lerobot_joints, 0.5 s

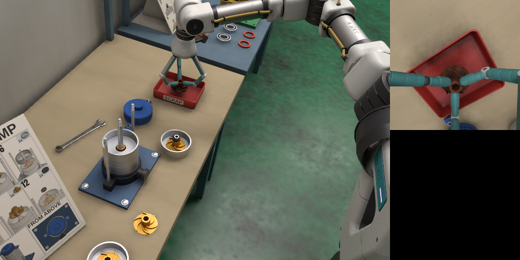R joints 109 71 -113 99 92 -78 -89, 566 -487 804, 0 0 -100, -44 90 0, 17, tips 0 -13 165, 13 8 166, -14 8 167. Torso joints 264. Base. Camera 328 430 1573, 12 -69 -71, -95 -29 12
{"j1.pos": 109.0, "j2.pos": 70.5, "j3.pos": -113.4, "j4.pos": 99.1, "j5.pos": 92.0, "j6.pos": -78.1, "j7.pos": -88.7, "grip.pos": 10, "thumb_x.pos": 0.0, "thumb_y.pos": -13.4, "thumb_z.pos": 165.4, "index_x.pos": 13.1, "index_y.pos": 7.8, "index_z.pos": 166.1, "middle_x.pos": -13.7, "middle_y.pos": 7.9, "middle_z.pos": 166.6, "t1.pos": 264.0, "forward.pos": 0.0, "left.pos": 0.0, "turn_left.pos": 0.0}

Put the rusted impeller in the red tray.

{"j1.pos": 106.4, "j2.pos": 70.2, "j3.pos": -113.8, "j4.pos": 98.7, "j5.pos": 90.8, "j6.pos": -75.2, "j7.pos": -88.5, "grip.pos": 1, "thumb_x.pos": 0.0, "thumb_y.pos": -7.3, "thumb_z.pos": 162.4, "index_x.pos": 0.2, "index_y.pos": 2.6, "index_z.pos": 158.3, "middle_x.pos": 0.3, "middle_y.pos": 1.9, "middle_z.pos": 157.8, "t1.pos": 264.1, "forward.pos": 0.0, "left.pos": 0.0, "turn_left.pos": 0.0}
